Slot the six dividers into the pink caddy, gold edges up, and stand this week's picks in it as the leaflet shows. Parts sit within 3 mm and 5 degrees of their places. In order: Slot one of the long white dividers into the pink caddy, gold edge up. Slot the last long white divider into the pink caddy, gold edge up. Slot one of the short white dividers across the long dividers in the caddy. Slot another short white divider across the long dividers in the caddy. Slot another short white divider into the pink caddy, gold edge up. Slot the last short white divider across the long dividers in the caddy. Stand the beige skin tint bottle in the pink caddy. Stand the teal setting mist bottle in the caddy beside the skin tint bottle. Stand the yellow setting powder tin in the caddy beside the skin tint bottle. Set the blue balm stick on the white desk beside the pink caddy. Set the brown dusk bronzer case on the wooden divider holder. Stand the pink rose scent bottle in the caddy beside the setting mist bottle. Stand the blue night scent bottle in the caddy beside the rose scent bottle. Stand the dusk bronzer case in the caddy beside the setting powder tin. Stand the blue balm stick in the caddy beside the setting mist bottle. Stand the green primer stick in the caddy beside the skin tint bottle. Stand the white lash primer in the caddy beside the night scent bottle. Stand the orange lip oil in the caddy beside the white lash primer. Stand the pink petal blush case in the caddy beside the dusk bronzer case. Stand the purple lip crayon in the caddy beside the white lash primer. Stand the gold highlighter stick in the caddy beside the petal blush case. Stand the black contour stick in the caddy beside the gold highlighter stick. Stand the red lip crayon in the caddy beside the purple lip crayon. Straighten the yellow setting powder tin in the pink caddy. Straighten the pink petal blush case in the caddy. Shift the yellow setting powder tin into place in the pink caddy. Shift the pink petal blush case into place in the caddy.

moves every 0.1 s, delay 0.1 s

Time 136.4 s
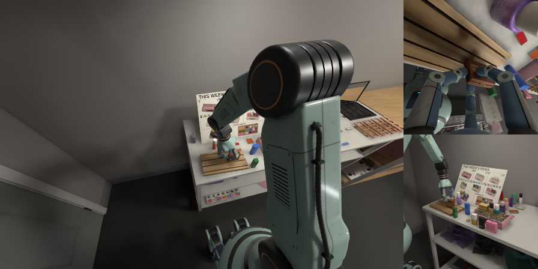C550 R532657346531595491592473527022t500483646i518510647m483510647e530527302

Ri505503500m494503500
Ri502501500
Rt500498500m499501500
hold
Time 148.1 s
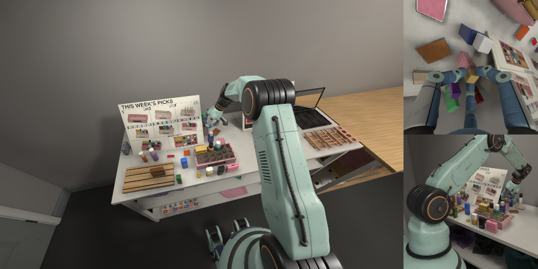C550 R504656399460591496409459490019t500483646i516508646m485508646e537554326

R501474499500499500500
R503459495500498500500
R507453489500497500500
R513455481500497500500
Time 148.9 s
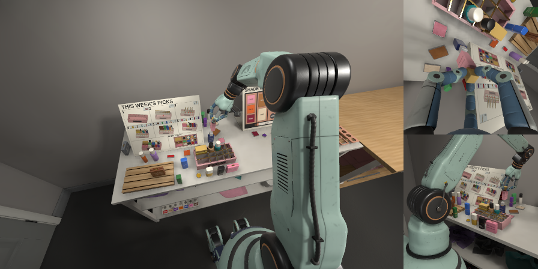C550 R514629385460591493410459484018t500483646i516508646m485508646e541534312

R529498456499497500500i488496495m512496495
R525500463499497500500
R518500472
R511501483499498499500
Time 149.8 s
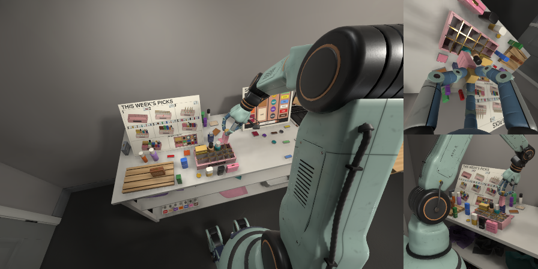C550 R527628364461591491411460479018t500484646i516508646m485508647e546522297

hold
hold
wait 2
R499501500501501499500
R499504501502501498500
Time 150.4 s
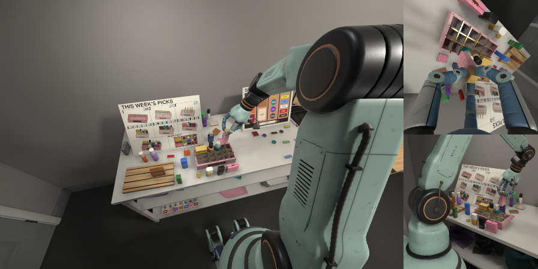C550 R527628364461592491411460479018t500484646i516508647m485509647e546522297

R500515501502501498500t500505497i487496494m513496494
R500526500
R500532500
R500533501
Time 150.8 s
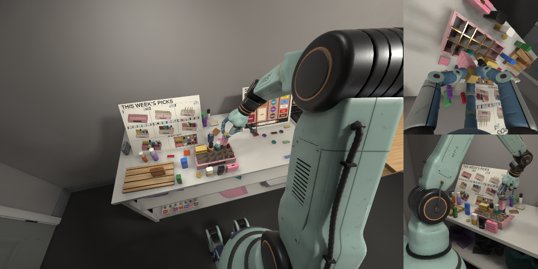C550 R527636364463593493410462480018t500484645i516508647m485509647e545523299

R500534500
R500532500
R500526500t500504498i486496494
R500520500
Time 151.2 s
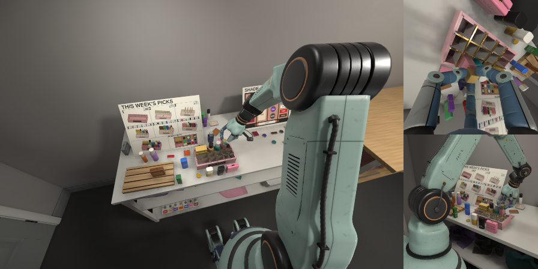C550 R527650364463593493410462480018t500484645i516508647m485509647e546529306

R500511500
Ri487496494
Rm513497494
Rt500504499
hold
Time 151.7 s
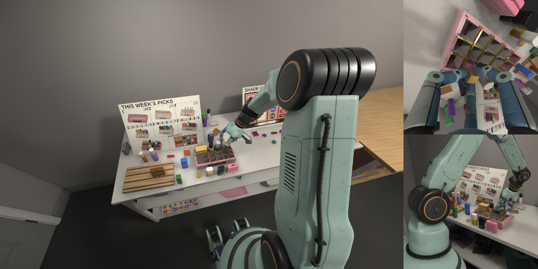C550 R527654364463593493410462480018t500484645i516509647m485509647e546532309

hold
R500499499i487496494
R501499499
hold
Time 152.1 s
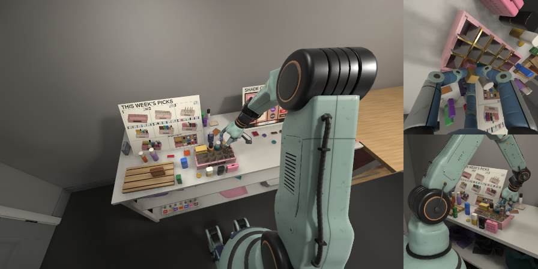C550 R527654364463593493410462480018t500484645i516509647m485509647e546531309

R501500500
hold
R501501500
Rt500503498
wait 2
Rt500502499i493498497m507498497
Rt500500501i499500500m500500501
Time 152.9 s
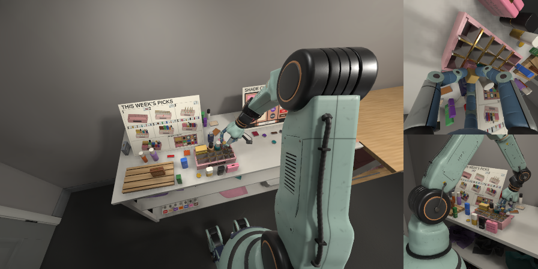C550 R528654364463593493410462480018t500484645i516509647m485509647e546531309

Rt500498500i502501500m498501500
Rt500496500i503502500m497502500
Rt500491500i507504499m493504499
Rt500492501
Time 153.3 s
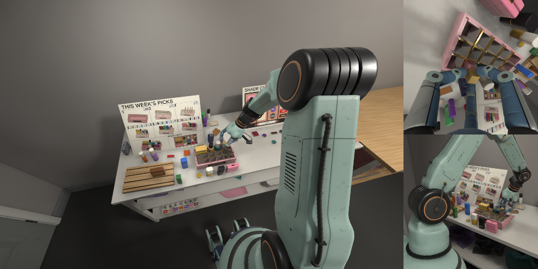C550 R528654364463593493410462480025t500481645i518510647m482511647e546531309

Ri504502500m496502500
hold
R499493500499502500500t500499501
R499480500498506499500
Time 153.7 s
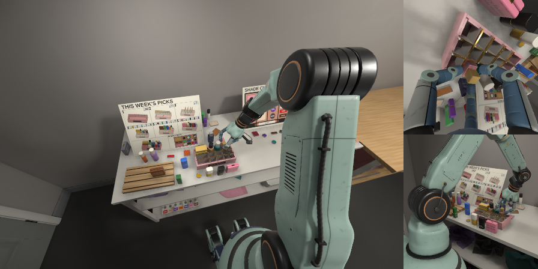C550 R528654364463593493410462480037t500475646i523513646m477514647e546531309

R496475503497512498500
R492480507496521497500
R489487512495527497500
R488492514494528497500
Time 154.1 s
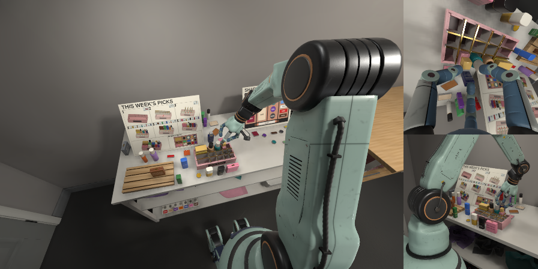C550 R525645366465594497406465504037t500474647i523513646m477514647e545527304

R486494515494529498500
R485497515495529499500
R485499515495530499500
R486500516495529499500
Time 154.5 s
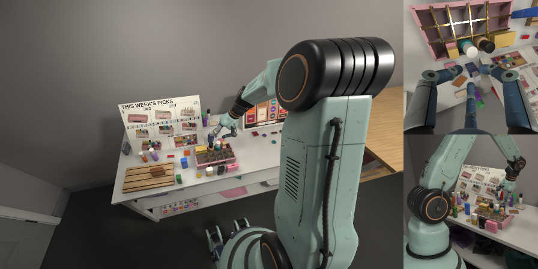C550 R519643373468595504417470546037t500474647i523513646m477514647e542527303

R486501516496529500500
R486502515496529501500
R486504514496529501500
R487506513497528502500
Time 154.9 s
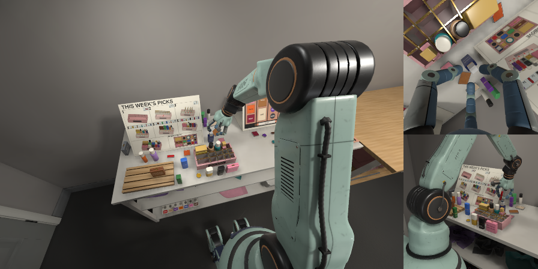C550 R513644380471595511445474579037t500474647i523513646m477514647e539528305

R490507510498523502500
R495507506498516501500
R498506503499510501500
R499503501500505501500
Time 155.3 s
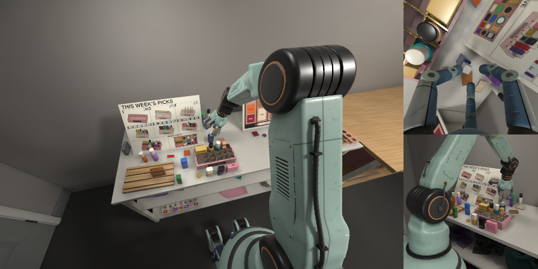C550 R510647384473595516472476593037t500474647i523513646m477514647e536530307

R500501500
hold
R500500500500500500500
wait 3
R500511500500502500500
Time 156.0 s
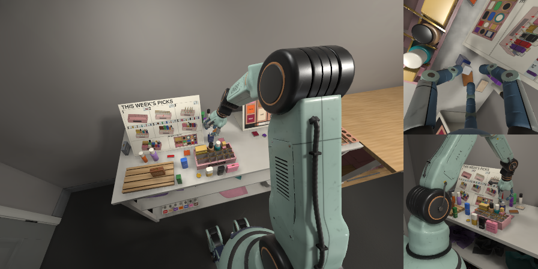C550 R510647384473595517474476594037t500474647i523513646m477514647e536531307

R500522500500503500500
R500522500500502500500
R500516500500501500500
R500508500
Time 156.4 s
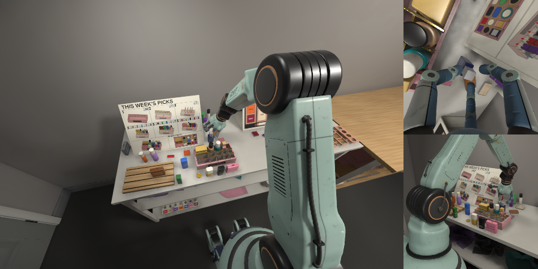C550 R510654384474595518477476594037t500474647i523513646m477514647e536533310

hold
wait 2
Rt500506500i496498500m505497500
hold
Rt500506500i496498500m505497500
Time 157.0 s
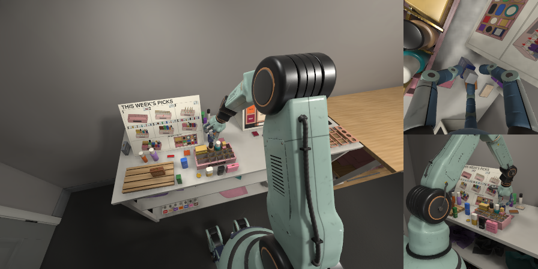C550 R510656384474595518478476594035t500475647i523513647m478513647e535534311

Rt500506500i496498500m505497500
Rt500506500i496498500m505497500
R500501500t500501500i496498500m501499500
Rt500502499i499499500m503498499
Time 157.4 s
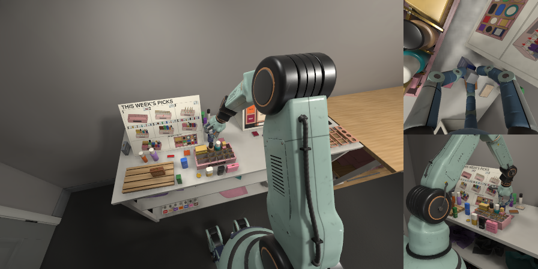C550 R510656384474595518477476594023t500483647i518510647m483511648e535534311

Rt500505497i495497497m507495496
Rt500509496i491495495m512493494
R500500500t500507497i492496496m510493495
R500493500500497499500m511493495
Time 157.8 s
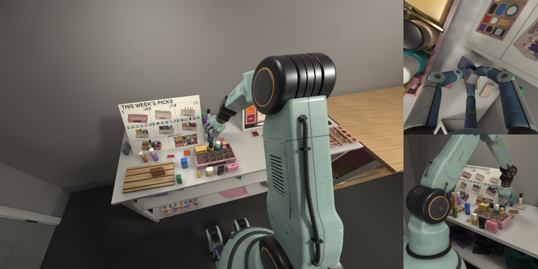C550 R510656384474595518477476594021t500484646i517509646m483510648e535534311

R501481500500491498500i494498498
R502472499499484497500
R503469498499477496500
R505469497499472495500t500507497i493497497m513492493
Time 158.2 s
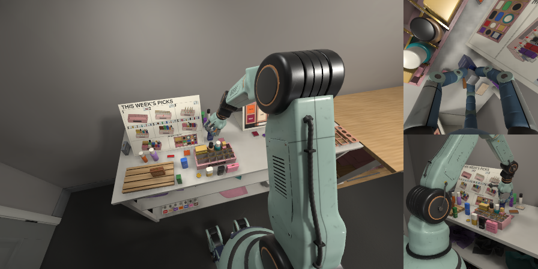C550 R510649384474596514465477591020t500484646i516509646m483510648e536532309

R508471495499470496500t500508497i492496496m514492492
R511473493499470497500i491495496m515491492
R514477490498471498500m514492492
R517480488498470499500i492496496
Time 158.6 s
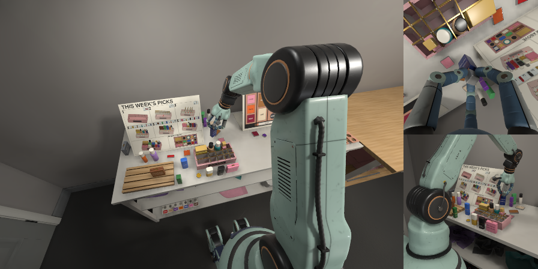C550 R513638382476597504432480571019t500485646i515509645m483510648e537529306

R520484486498470500500
R522488484498470501500
R522493483498470502500
R523496483497471503500
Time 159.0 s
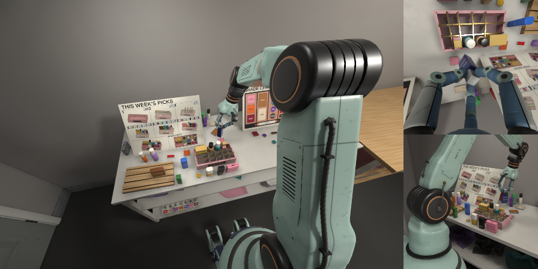C550 R522629375478597489406482529019t500485646i515509645m483510648e540527304

R523499484497472503500
R519500487498476503500
R514500490498482503500
R508500494498490502500
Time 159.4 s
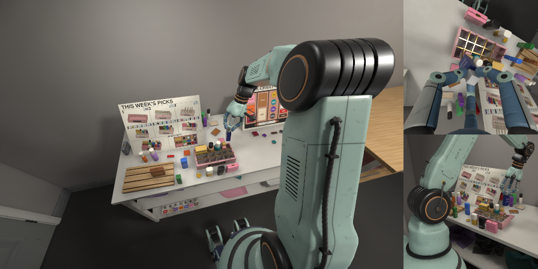C550 R531628368481596478403478490019t500485646i515509645m483510648e543527304

R504500497499495501500
hold
hold
R500500500
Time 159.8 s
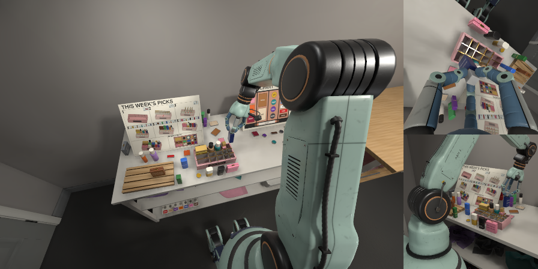C550 R534628366481595474405476481019t500485646i515509645m483510648e544528305

hold
Rt499507497i493497497m515491492
hold
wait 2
R501501500504497501500
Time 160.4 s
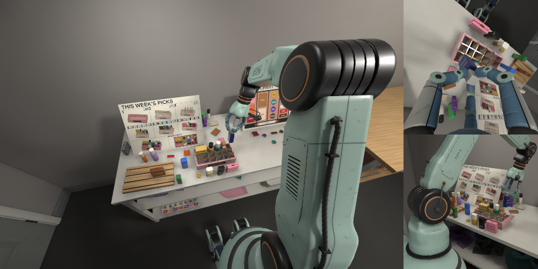C550 R534628366481595474405476481019t500485646i515509645m483510648e544528305

R501501499507495503500
R501500499509494504500
R501503499508495503500
R501515499505497502500
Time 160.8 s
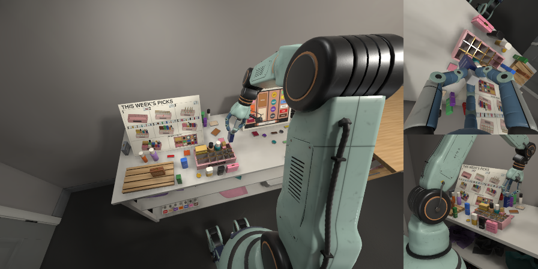C550 R534629366479596481407474473019t500485646i515509645m483510648e544525301

R501526500
R501532501
R500534501
R499534500t499507497i494497498m516492491
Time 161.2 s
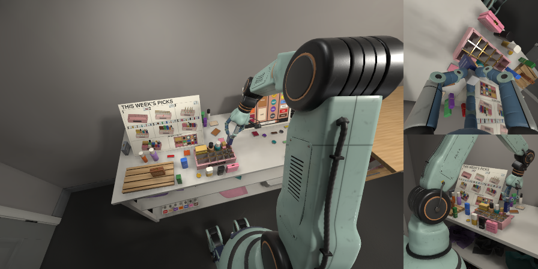C550 R534638366478596485408474469019t500485646i515509645m483510648e545527304

R500532500
R500527500
R500520500
R500511500
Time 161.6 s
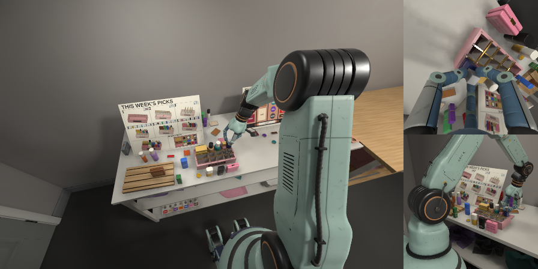C550 R534651366478596485408474469020t500485646i516510646m483511647e545533310

hold
hold
Rt499505498i494498498m512493494
Rt500502499i498499499m504498498
Rt500499500i501501500m499501500
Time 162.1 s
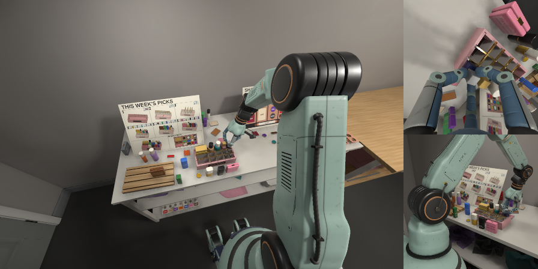C550 R534655366478596485408474469019t500485646i516509646m483511647e545534312

Rt500497500i503502500m497502500
Rt500494500i505503500m496502500
Rt500489500i508504500m493503499
Ri504502500m496501499
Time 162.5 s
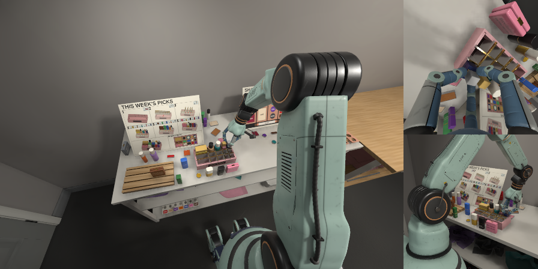C550 R534655366478596485408474469026t500482646i518511646m480513648e545534312

Rt500495500
R500499500m500499500
R500492500
R500484500
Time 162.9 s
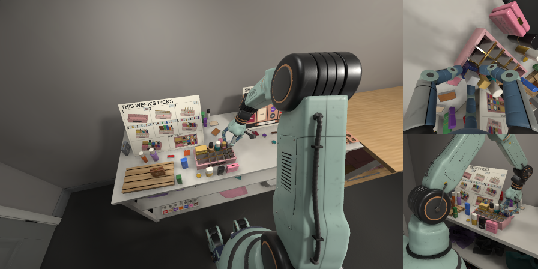C550 R534655366478596485408474469037t500474646i523513646m476514647e545534312

R500482500i500500501
R500486500
R500492500
hold
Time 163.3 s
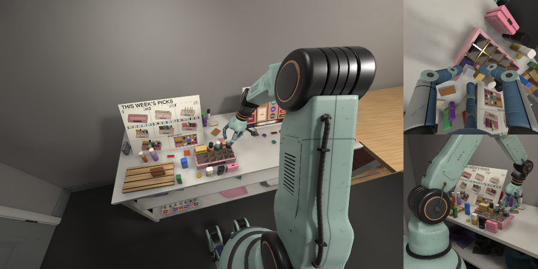C550 R534648366478596485408474469037t500474646i523513647m477513647e545531308

hold
hold
R490489496502493500500t500488501i511506500m490506500
R478479491504486500500t500476501i521512500m480512500
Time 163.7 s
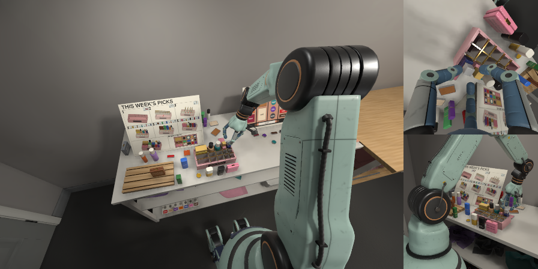C550 R534647366478596485409474468038t500473646i523513647m476513647e545531308

R464480486504482499500t500477500i521512500m480512500
R454489483504481499500
R450495483504480500500i506503499
R449498482504479500500
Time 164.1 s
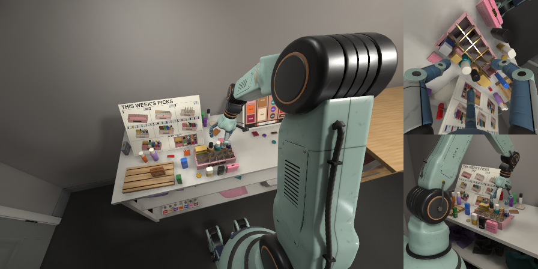C550 R517640360483598486421478443086t500449647i544526647m456525647e539525301

R449499481504479500500
R450500481504479500500
R450500482504479499500
R450500483503480499500
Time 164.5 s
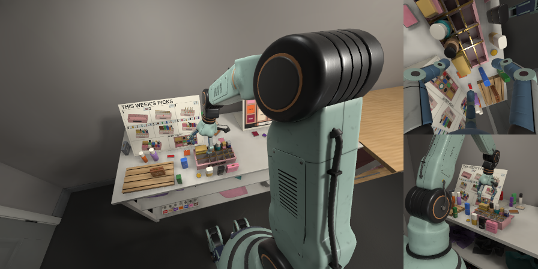C550 R496640351488599488443483420088t500448647i545526647m455526647e530523296

R449500482503480500500
R450500481502479500500
R451500482502479499500
R449500482502479499500
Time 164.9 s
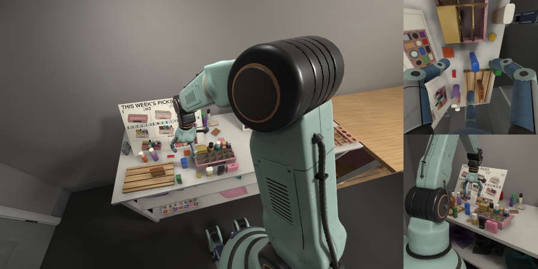C550 R473640343494599489471488405088t500448647i545526647m455526647e521525294

R450501482502480500500
R450502482501479500500
R451505483501480499500
R455510484501481499500
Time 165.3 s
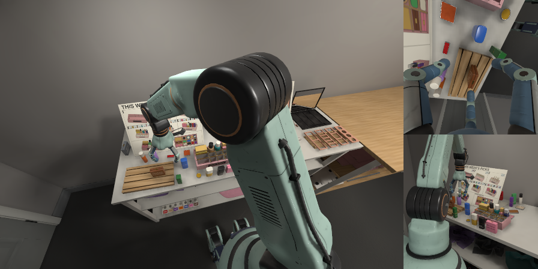C550 R452640335499600490502490400088t500448647i545526647m455526647e509529293

R468514489501485500500
R483515494500490500500
R493510498500495500500
R498505500500498500500
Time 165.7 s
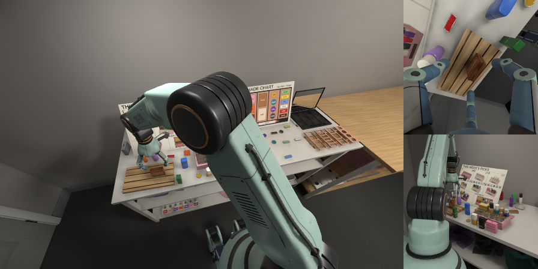C550 R440646331502600491521491403088t500448647i545526647m455526647e499536293

hold
R500500500
hold
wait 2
R498511500
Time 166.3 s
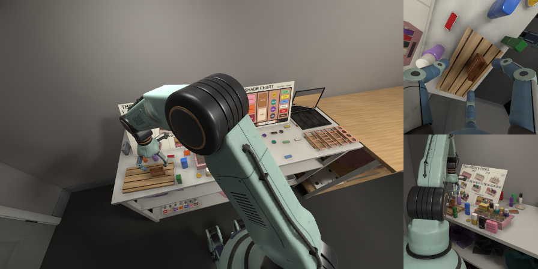C550 R439647331502600491522491403088t500448647i545526647m455526647e498537294

R496522501
R497522501
R499516501
R500508500
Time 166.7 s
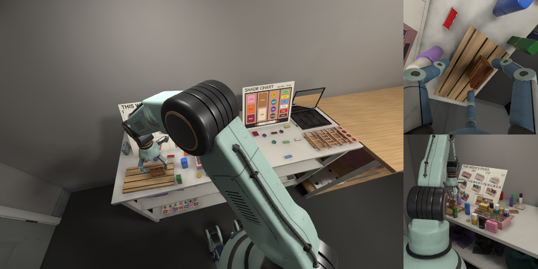C550 R439654331503600491522491403088t500448647i545526647m455526647e495540295

R500503500
hold
hold
Rt500508500i495497500m505497500
hold
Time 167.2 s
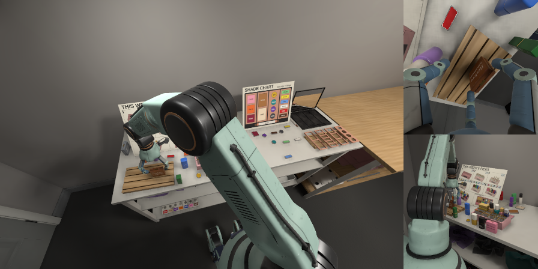C550 R438656331502600491522491403087t500448647i545526647m455526647e494541296

Rt500507500i495497500m505497500
Rt500506500i495498500m505497500
Rt500506500i496498500m505497500
Rt500505500i496498500m505497500
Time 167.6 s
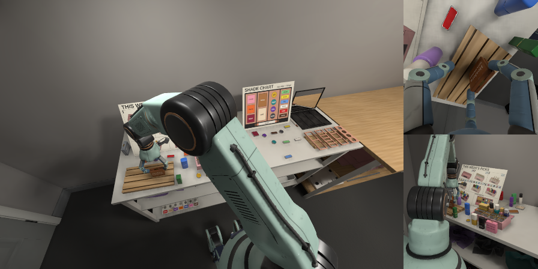C550 R438656331502600491522491403072t500458647i539523647m461522647e494541296

Ri495498500m506497499
Rm505499499
hold
hold
R501489500501506500500
